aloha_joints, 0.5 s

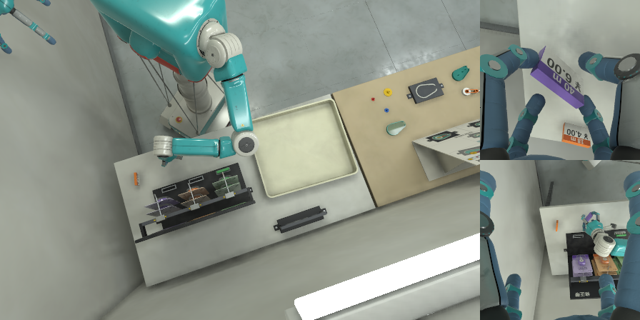R joints 145 40 -85 64 141 -116 -25, 333 -69 620, 0 0 -100, 0 100 0, 126, tips 0 -73 123, 72 0 123, 0 72 123, -72 0 123. L joints 38 48 -44 113 63 -90 -19, 407 217 62, 5 -16 -99, -22 96 -16, 48, tips 0 31 123, 34 0 124, 0 -30 123, -33 0 124. Torso joints 458. Base. Camera 413 577 1201, -13 -8 -99, -53 85 0
[0.667, 0.846, -0.775, 1.967, 1.106, -1.563, -0.327, 0.38, 0.000, 0.031, 0.123, 0.034, 0.000, 0.124, 0.000, -0.030, 0.123, -0.033, 0.000, 0.124, 2.530, 0.695, -1.483, 1.116, 2.468, -2.016, -0.432, 1.00, 0.000, -0.073, 0.123, 0.072, 0.000, 0.123, 0.000, 0.072, 0.123, -0.072, 0.000, 0.123, 0.458, 0.000, 0.000, 0.000]

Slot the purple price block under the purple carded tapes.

[0.684, 0.826, -0.735, 1.994, 1.081, -1.650, -0.021, 0.38, 0.000, 0.031, 0.123, 0.028, 0.000, 0.122, 0.000, -0.031, 0.123, -0.027, 0.000, 0.123, 2.530, 0.695, -1.483, 1.116, 2.468, -2.016, -0.432, 1.00, 0.000, -0.073, 0.123, 0.072, 0.000, 0.123, 0.000, 0.072, 0.123, -0.072, 0.000, 0.123, 0.458, 0.000, 0.000, 0.000]
